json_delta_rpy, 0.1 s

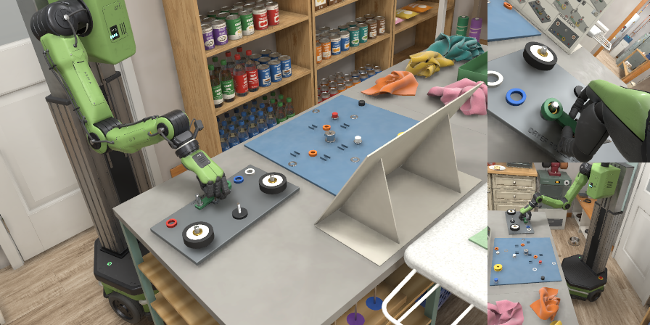R 584 -233 21, -1 -2 -100, 98 -22 0, 7, tips 18 31 107, 18 61 108, 7 45 62, -10 43 56. Base. Camera 1232 -1003 760, -48 69 -54, 85 51 -12

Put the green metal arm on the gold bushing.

{"arm": {"position": {"x": 0.1, "y": -0.1, "z": 0.4}, "grip": 0.00, "thumb": {"thumb_x": 0.3, "thumb_y": -1.6, "thumb_z": 1.3}, "index": {"index_x": 0.0, "index_y": 1.4, "index_z": 0.9}}}
